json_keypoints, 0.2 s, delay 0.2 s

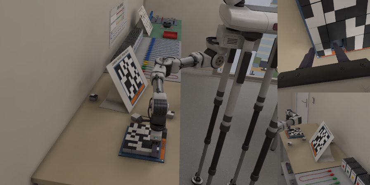R 516 577 41, -1 0 -100, -1 -100 0, 55. Base. Camera 515 1516 818, 9 -88 -47, -99 -14 7
{"arm": {"points": [516.4, 577.5, 161.2, 516.2, 614.4, 41.1, 515.3, 539.8, 41.3]}, "base": [0.0, 0.0, 0.000]}

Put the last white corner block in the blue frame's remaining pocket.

{"arm": {"points": [501.6, 495.6, 202.3, 504.2, 534.7, 82.1, 499.8, 455.2, 82.5]}, "base": [0.1, 0.0, 0.000]}
